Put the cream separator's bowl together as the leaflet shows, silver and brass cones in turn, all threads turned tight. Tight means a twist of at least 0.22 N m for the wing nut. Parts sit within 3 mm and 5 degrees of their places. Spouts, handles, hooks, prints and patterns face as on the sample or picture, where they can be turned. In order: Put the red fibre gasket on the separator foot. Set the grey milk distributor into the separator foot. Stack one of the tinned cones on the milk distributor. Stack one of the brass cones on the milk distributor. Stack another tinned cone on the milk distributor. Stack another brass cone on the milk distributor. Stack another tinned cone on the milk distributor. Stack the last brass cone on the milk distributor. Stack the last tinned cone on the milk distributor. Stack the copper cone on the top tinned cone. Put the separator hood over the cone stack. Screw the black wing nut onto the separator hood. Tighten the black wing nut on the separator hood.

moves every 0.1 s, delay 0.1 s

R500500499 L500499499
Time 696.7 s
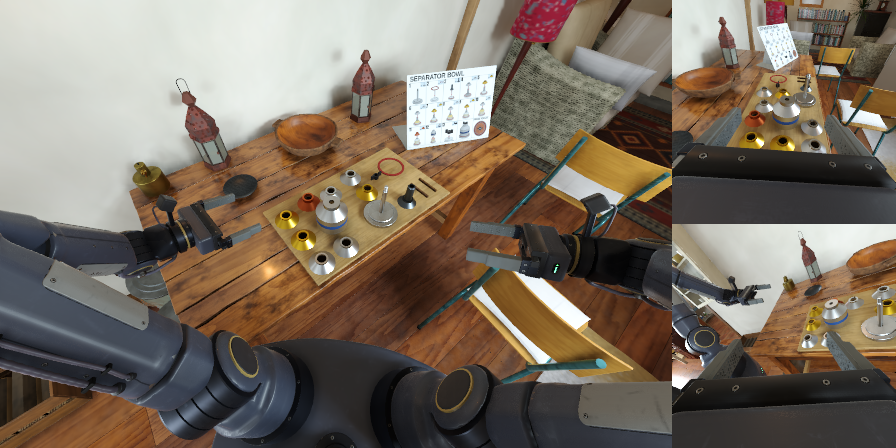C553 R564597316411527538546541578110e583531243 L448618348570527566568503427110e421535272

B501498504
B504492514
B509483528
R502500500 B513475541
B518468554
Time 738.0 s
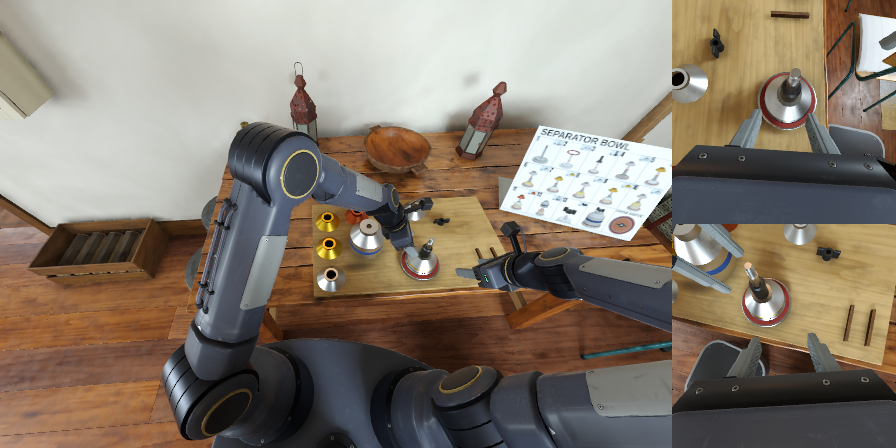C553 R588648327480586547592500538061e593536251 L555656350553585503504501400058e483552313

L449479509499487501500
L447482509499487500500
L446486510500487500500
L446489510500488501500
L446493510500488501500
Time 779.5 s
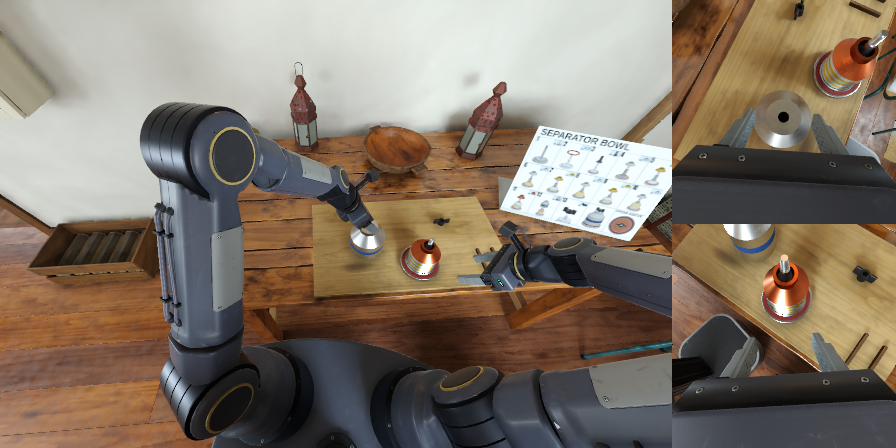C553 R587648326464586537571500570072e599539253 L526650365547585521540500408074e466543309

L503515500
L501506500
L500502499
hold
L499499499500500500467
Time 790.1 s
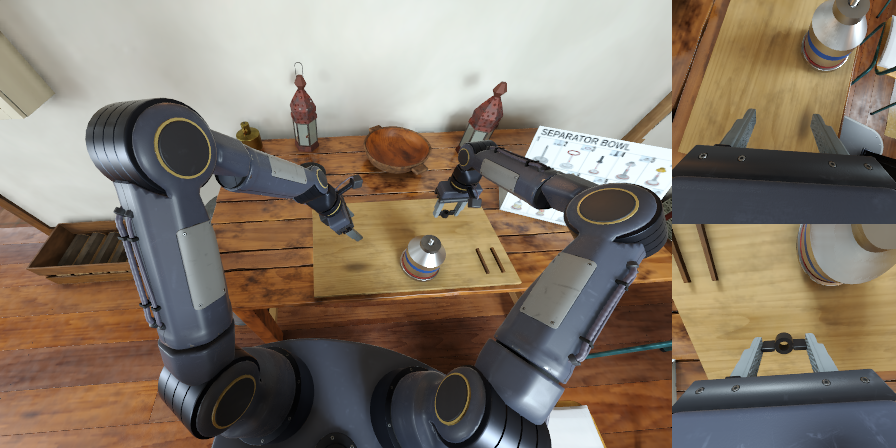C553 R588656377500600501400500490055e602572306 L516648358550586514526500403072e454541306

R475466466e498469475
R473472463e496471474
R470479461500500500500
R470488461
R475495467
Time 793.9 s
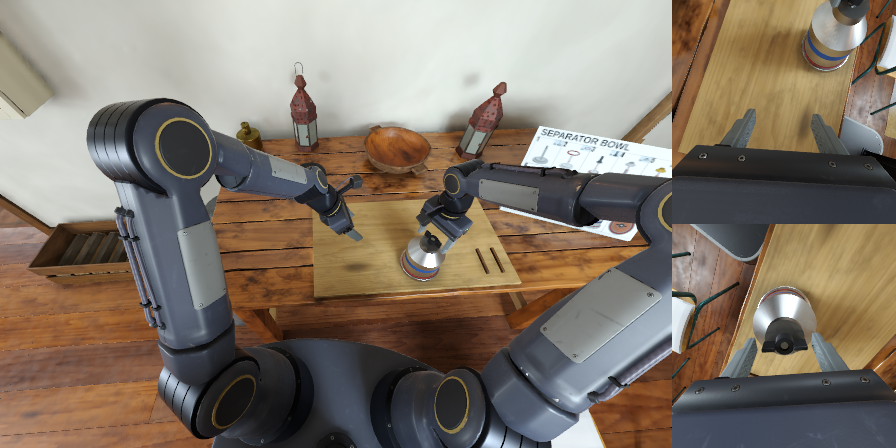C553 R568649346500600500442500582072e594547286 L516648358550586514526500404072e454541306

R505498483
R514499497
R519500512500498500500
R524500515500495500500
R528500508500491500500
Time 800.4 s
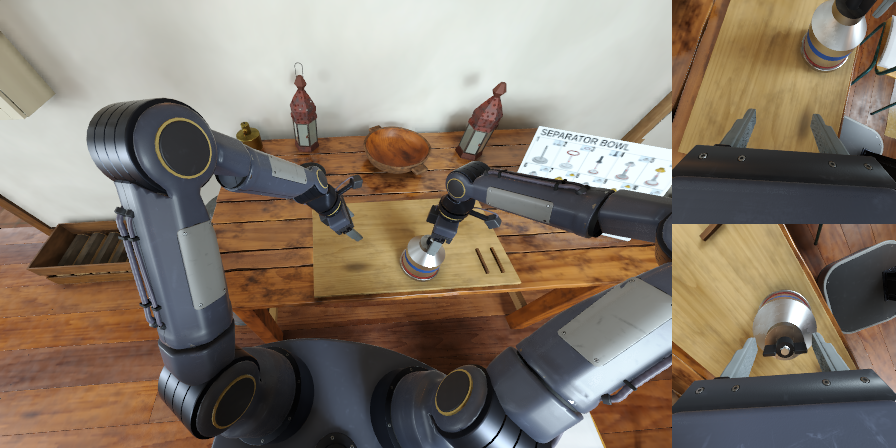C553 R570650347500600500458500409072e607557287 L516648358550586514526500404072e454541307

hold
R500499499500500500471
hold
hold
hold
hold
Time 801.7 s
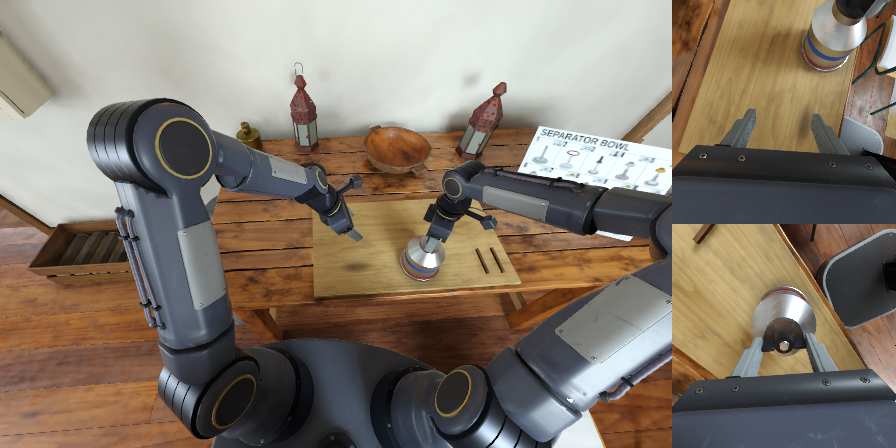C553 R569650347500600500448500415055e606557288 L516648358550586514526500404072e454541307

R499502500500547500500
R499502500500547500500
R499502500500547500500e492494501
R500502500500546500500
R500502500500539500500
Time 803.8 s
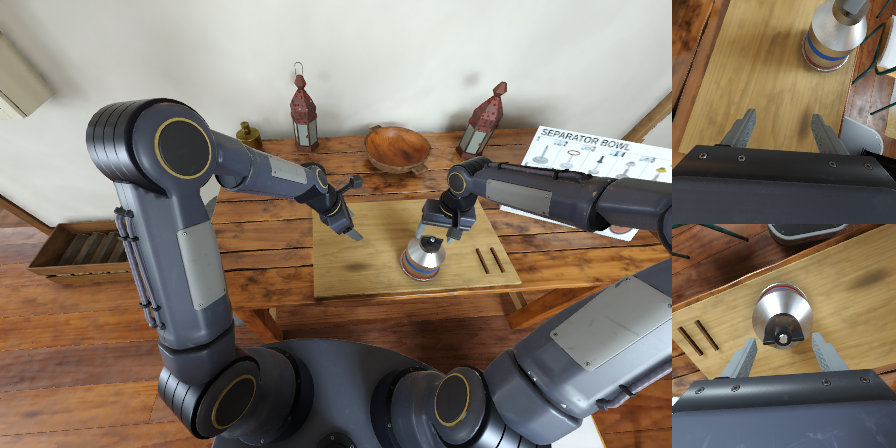C553 R569642346498600507402496518072e598544275 L516648358550586514526500404072e454541306

R512479461511500504500
R514489455511500504500
R514492454511500504500
R513494460510500503500
R510495470507500502500
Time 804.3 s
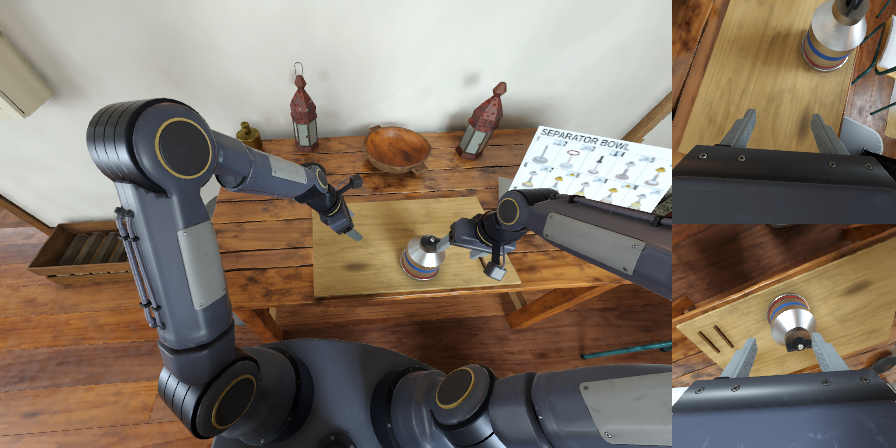C553 R576633326491596527402486516072e583531243 L516648358550586514526500403072e454541307

R505497482504500501500
R502498491
R500499497
hold
hold
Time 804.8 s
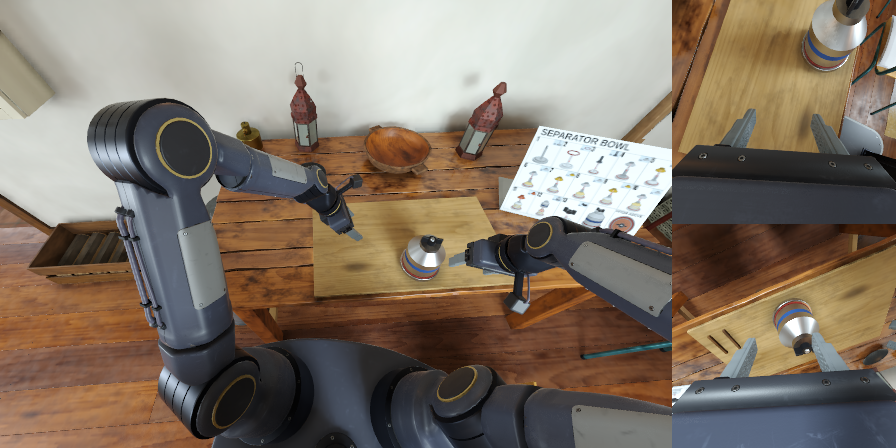C553 R579632319489594532403484516072e577530238 L516648359550586514526500404072e454541307

hold
hold
hold
hold
hold
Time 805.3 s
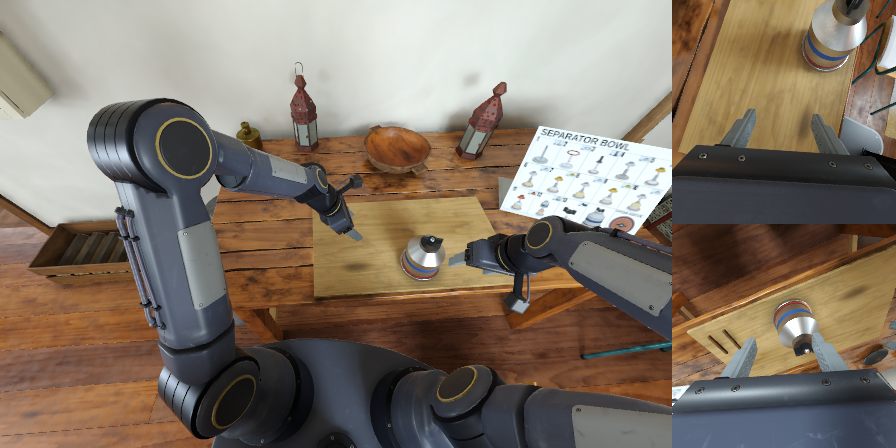C553 R579632319489594532403484516072e577530238 L516648358550586514526500404072e454541307

hold
hold
hold
hold
hold
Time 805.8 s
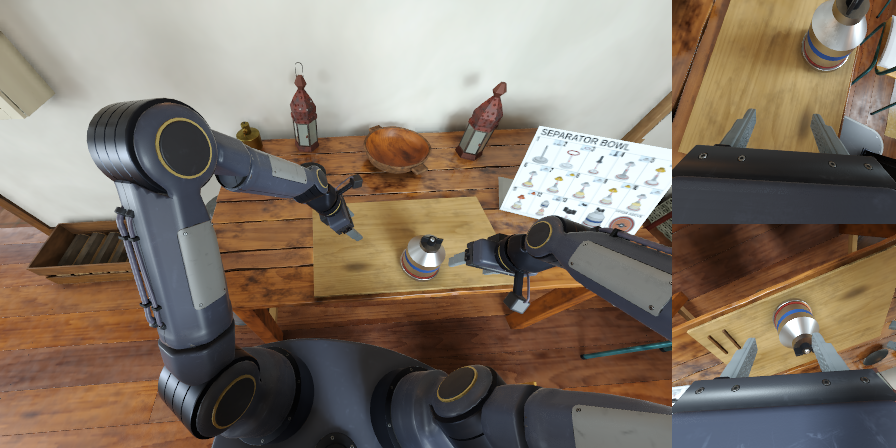C553 R579632319489594532403484516072e577530238 L516648358550586514526500404072e454541307

done
